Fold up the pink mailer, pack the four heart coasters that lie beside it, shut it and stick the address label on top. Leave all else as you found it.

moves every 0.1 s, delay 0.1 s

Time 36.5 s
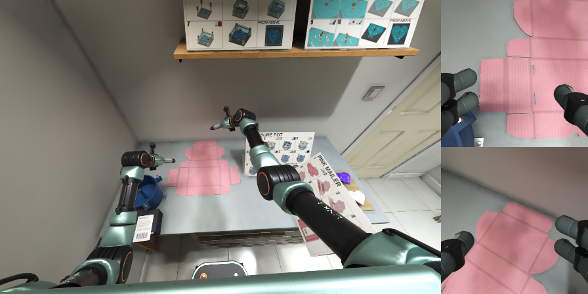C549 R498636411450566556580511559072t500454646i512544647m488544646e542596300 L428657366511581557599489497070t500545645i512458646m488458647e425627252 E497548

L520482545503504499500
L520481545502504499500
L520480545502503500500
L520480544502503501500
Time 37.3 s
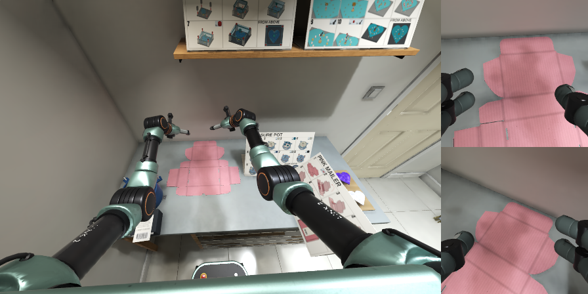C549 R497636411450566556580511559072t500454646i512544647m488544646e542596299 L444642404517578561599489487072t500545645i512456646m488456647e438607287 E497548

L510490514502501501500
L504494504
hold
hold
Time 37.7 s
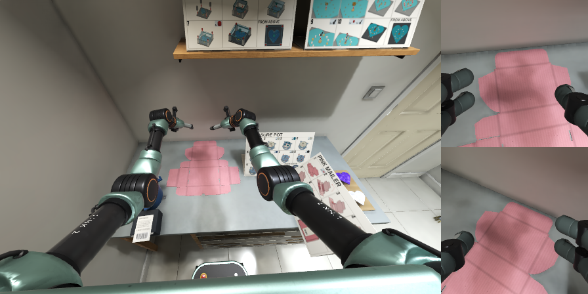C549 R497636411450566556580511559072t500454646i512544647m488544646e542596299 L447639410517577562598491485072t500545645i512456646m488456647e440599293 E497548

hold
hold
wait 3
R500499498 L501500498
R500503498e500500503 L501503498e500501503
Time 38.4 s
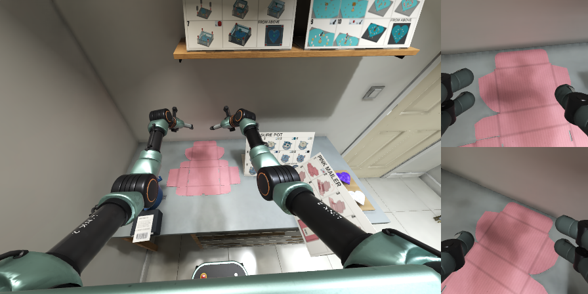C549 R497636411450566556580511559072t500454646i512544647m488544646e542596299 L447639410517576562598491485072t500545645i512456646m488456647e440599293 E497548

R500508498e500506503 L501507498e500506503
R501513498e500512502 L500512498e499511503
R501516498e500515502 L500517499e499515503
R501521498e501518502 L500521499e499518503
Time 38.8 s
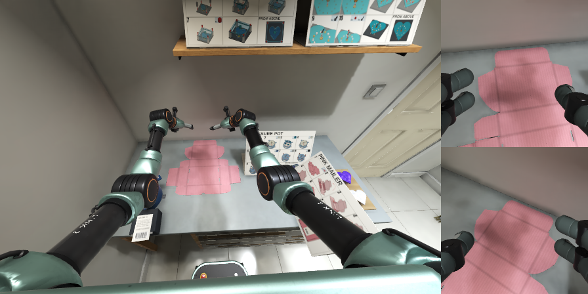C549 R497636411450566556580511559072t500454646i512544647m488544646e542596299 L448639410517577562598491485072t500545645i512456646m488456647e440599293 E497548

R500525498e501519503 L501525498e499519502
R500526498e501519503 L501526498e499520502
R500524498e501519503 L501525498e499520502
R501521498e501519503 L500521498e499519502
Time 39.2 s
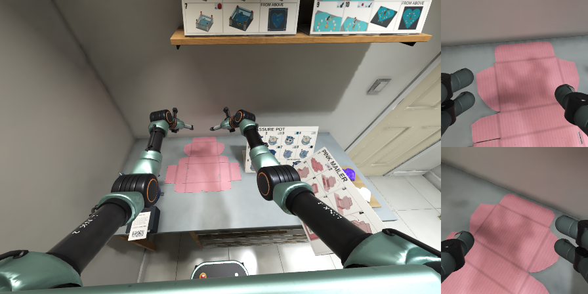C549 R497638411450566556580511559072t500454646i512544647m488544646e542596299 L448640410517577562598491485072t500545645i512456646m488456647e440599293 E497548

R501521498e501519503 L500521498e499519502
R501521498e500519503 L500520498e499519503
R500521498e500518503 L500521499e499518503
R500520498e500518502 L500520499e499518503
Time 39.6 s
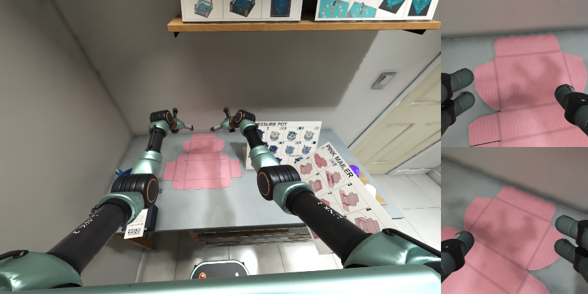C549 R497638411450566556580511559072t500454646i512544647m488544646e542596299 L448641410517577562598491485072t500545645i512456646m488456647e440599293 E497548

R500520498e500519502 L500521498e499519502
R500519498e500519502 L501519498e500519502
R501521498e500519502 L501521498e500519502
R501521498e501518503 L501520498e500518502
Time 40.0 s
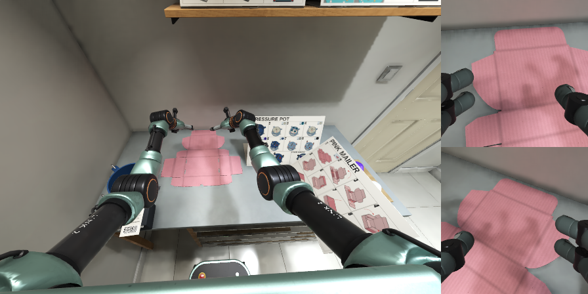C549 R497638411450566556580511559072t500454646i512544647m488544646e542597299 L448641410517577562598491485072t500545645i512456646m488456647e440600293 E497548

R501520498e501518502 L500520498e499518502
R500520498e500518502 L500520498e499518502
R500518498e500518502 L500518499e499518503
R500521498e500519503 L500520499e499519503
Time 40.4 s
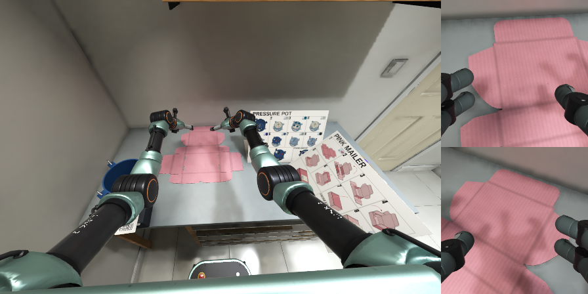C549 R497638411450566556580511559072t500454646i512544647m488544646e542597299 L448641410517576562598491485072t500545645i512456646m488456647e440600293 E497548

R501521498e501519503 L500522499e499519502
R501520498e501518502 L501521498e500519502
R501519498e500518502 L501519498e500518502
R500519498e500517502 L501518498e500518502
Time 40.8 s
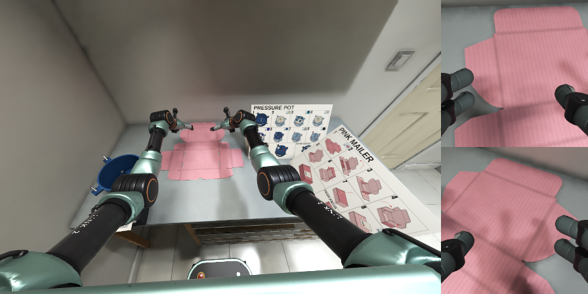C549 R498638411450566556580511559072t500454646i512544647m488544646e542596299 L447641410517576562598491485072t500545645i512456646m488456647e440599294 E497548

R500519498e500517503 L500519498e499518502
R500518499e500517503 L500519499e499517502
R500517498e500519502 L500518499e499518502
R501513498e500518502 L500513499e499518502
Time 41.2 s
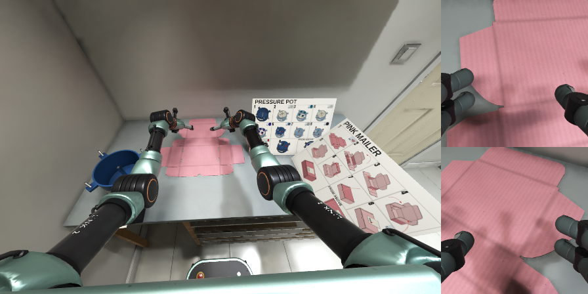C549 R497638411450566556580511559072t500454646i512544647m488544646e542596299 L448641410517577562598491485072t500545645i512456646m488456647e440599294 E497548

R500508498e500511502 L500507498e499511502
Re500503502 Le499503502
R500499498
hold
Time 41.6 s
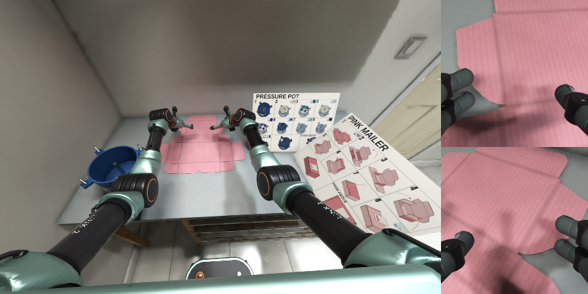C549 R497636411450566556580511559072t500454646i512544647m488544646e542596299 L447639410517576562598491485072t500545645i512456646m488456647e440599294 E497548

hold
L501500499
R501500499 L501501499
R499508497 L501507501501500500500
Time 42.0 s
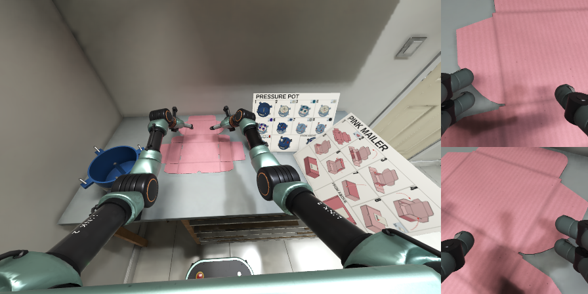C549 R497636411450566556580511559072t500454646i512544647m488544646e542596299 L447639410517576562598491485072t500545645i512456646m488456647e440599294 E497548

R498517495 L501514503
R497522494 L501517503501500500500
R498520496 L501516501
R499519497 L501515499501500500500
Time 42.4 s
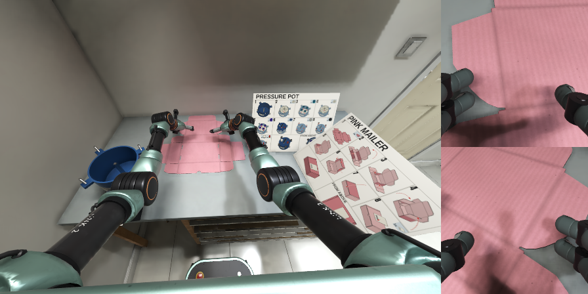C549 R497642410450566556580511559072t500454646i512544647m488544646e542597299 L448644412517576563598491485072t500545645i512456646m488456647e440597295 E497548

R501517497 L501514499
R501510498 L500509498
R501507497
L500509498
